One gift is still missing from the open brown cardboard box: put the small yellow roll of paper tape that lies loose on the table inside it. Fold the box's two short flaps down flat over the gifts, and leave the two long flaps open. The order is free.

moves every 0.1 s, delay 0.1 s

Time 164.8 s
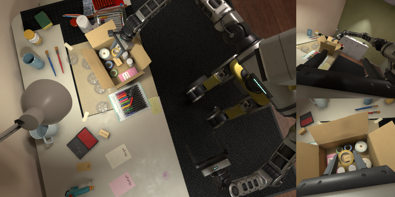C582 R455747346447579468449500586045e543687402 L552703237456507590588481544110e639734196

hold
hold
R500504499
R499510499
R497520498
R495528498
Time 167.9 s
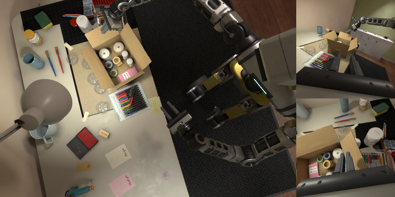C582 R438742377442577476462500592000e541689400 L516730278439522576578497563027e616740217

R488501529 L480516521e483492507
R496501510 L493506507e491484486
Le495480478
Le495479479
Le494478481
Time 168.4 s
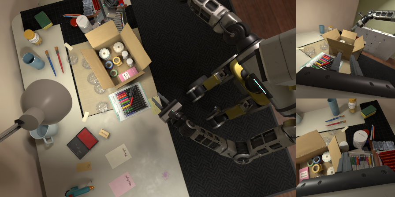C582 R433742389440577478466500594000e537694397 L508737287435524572574502567027e608735218

R499506503500502500500 L493505506499499500473e489482492
R497518510500504500500 L480515521496496500500
R496527511500504500500 L470522534495495501500
R498524505 L468522537495496501500
R500513500500501501500 L471519535496496501500
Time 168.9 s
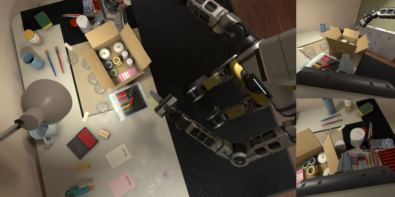C582 R432751393439577481470500595000e536697395 L499743297431527567571507570000e597728226

R501505499 L474515533497497501500
L479512529
L485507521499499500500e488492530
L491504513e492492517
hold
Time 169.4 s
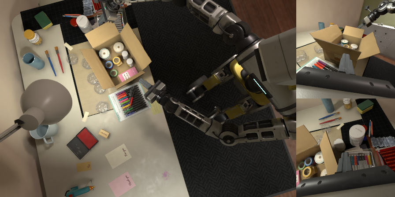C582 R432753393438577481471500596000e536697395 L488749311428529564568510572000e591726242

L499501501
hold
hold
R502499496 L499498501
R506497490 L498497501
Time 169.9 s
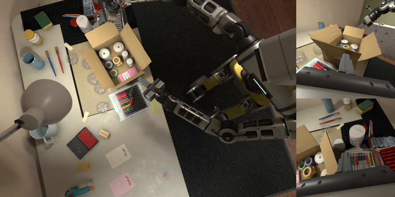C582 R432753392438576481471500596000e536697395 L487750313428529563568510573000e590725244

R510491483500497500500
R513486478500493500500
R516487474500490500500 L500500500
R517491473500489499500
R518496472500488499500
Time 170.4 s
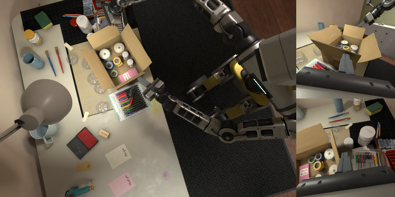C582 R438746382440576475461499592000e541690400 L487749313428529563568510573000e590725244

R518502471500487499500
R518510472500485499500
R517518474500484500500
R516526476500485499500
R512522479500488500500
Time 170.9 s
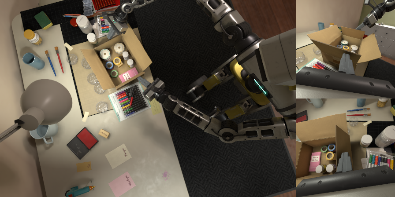C582 R447750367449577461439500579000e543686402 L487749313428529563568510573000e590725244

R510521483500492500500
R507520488
R504518493
R502513497
R501507499
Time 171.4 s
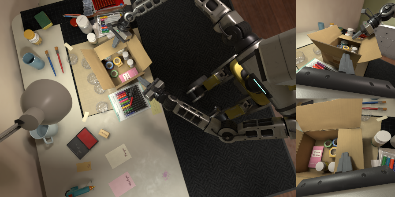C582 R451760360453577456432500573000e541690401 L487749313428529563568510573000e589725244

hold
hold
hold
R502497496501501500500 L504498495
R504492491502501501510 L508495487
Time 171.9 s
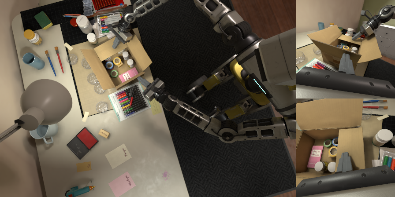C582 R451762360453577457432500573000e541691401 L487749313428529563568510573000e589725244

R508482483503502502509 L514490475
R511475476504503503505 L520487466500500500519
R515471469506504504500 L525484459e523508455
R517470465507504504513 L527483456500500500540
R517470464507505505500 L528483454
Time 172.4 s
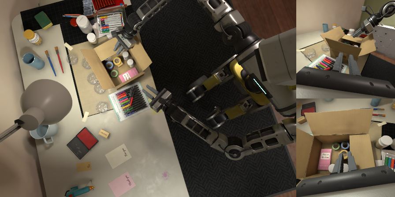C582 R457750348447578465436490576021e544685403 L497743296428529563568510573034e596726226

R517472463507505505507 L528483454501501500523
R519476460507505505500 L528483454e531493459
R519480459507505505507 L528483454500500500522e532490462
R519484458507505505500e478531477 L528483454e533490466
R520487457507505505509e474533468 L527483455500501500519e534491471
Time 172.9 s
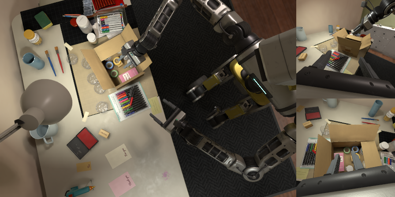C582 R467737326438576481444475579035e540691400 L511734271428529563567510573085e612725204

R521491456508505505500e472535460 L525485457500501500500e533492476
R521499459507505504500e474533455 L523486461500500500506e530493481
R514512471505504503500 L517490472e523496487
R506525486504503502500 L510493483e514498493
R500532500 L504497493e506499497
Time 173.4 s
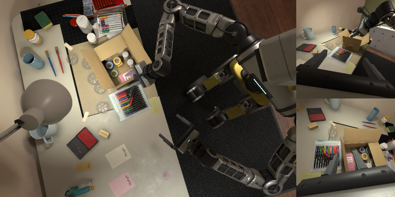C582 R476737307431572495453462580044e527707381 L523727251428530563568510573110e628721191

R497531507 Le502500499
R495523509
R497516506
R499508502 L500500500
hold
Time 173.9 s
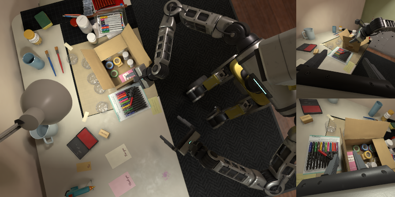C582 R475750309431572496454460579044e529711381 L523726250428530563568510573110e630720190

hold
R500500500
R500500500500500500460
R500500501500500500460
R500499501499500499474
R499499501497500498500
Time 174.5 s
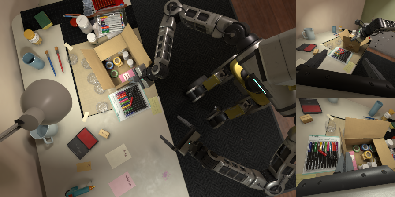C582 R475750309431572496454461579002e529711382 L523726250428530563568510573110e630720190

R499499502496500498500
R498498504493500496500
R497498505490500494500
R496498507487500492500
R496499508486500491500
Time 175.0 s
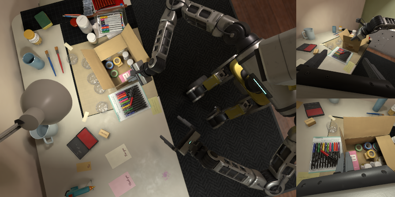C582 R474749311437576485451476584002e531707386 L523726250428530563568510573110e630720190

R496499508485500491500
R495500508486500491500
R495501508486500491500
R495501508486500491500
R496502508486500490500
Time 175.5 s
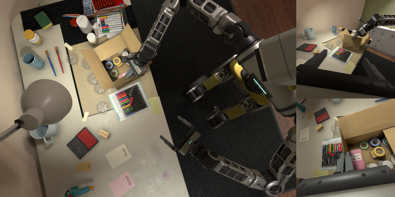C582 R471749315450578462449509586002e537698395 L523726250428530563568510573110e630720190

R496503508486501491500
R496503507487501491500
R497503506489501492500
R498502505492501495500
R499502503495501497540
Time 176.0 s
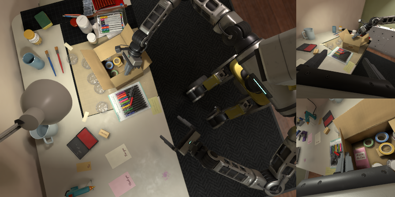C582 R469750319462572442453539579002e540692399 L523726250428530563568510573110e630720190

R499501502498500498540
R499500501500500500537
hold
hold
hold
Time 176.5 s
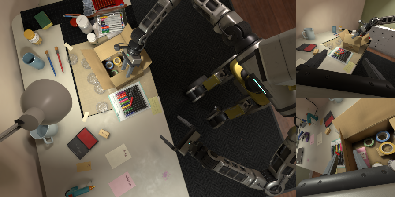C582 R469750319463572441454540579048e540692399 L523726250428530563568510573110e630720190

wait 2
R497503505501500501500
R494505510503500502500
R490508516507500504500
R487509520510500507500
R488511520512500509500
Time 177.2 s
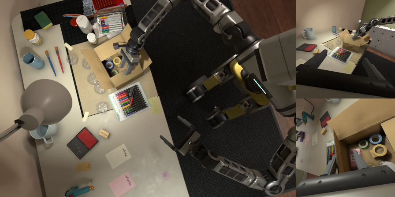C582 R466752324459574447452532581048e540692400 L523726250428530563568510573110e630720190

R489513519514500510500
R491516514514500510500
R494517509512500509500
R497513505509500507500
R498508503506501504500
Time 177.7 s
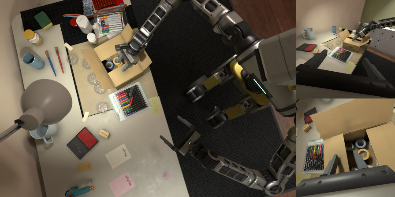C582 R461760332446577465448503586048e540695399 L523726250428530563568510573110e630720190

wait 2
R500500500
hold
R500499500
R500495501
R500490502500499501510
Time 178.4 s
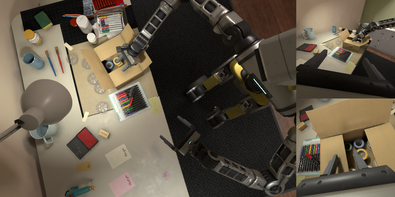C582 R461761333445577467449500586048e539695398 L523726250428530563568510573110e630720190

R499480505
R500471508500500500526
R501464514
R503462519500500500520
R503463520500500500500
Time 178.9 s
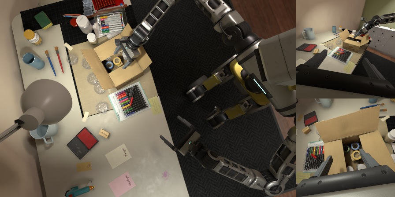C582 R461745339444576467449500586103e544684403 L523726250428530563568510573110e630720190

R502469517500500500507
R501479512
R501487507
R500494503
hold
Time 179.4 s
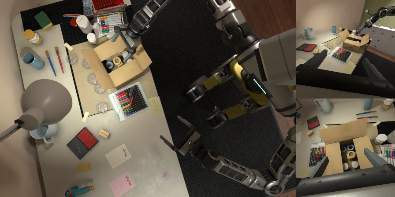C582 R462735344444576467449500586110e548676405 L523726250428530563568510573110e630721190

hold
hold
hold
hold
hold
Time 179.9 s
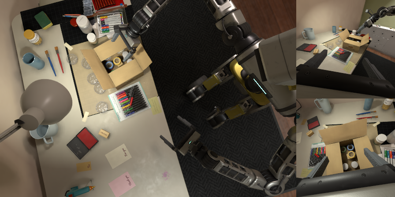C582 R462735344444576467449500586110e548676405 L523726250428530563568510573110e630720190

hold
hold
hold
hold
hold
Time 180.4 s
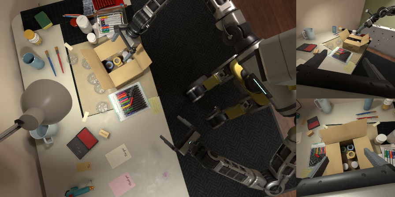C582 R462735344444576467449500586110e548676405 L523726250428530563568510573110e630720190

done
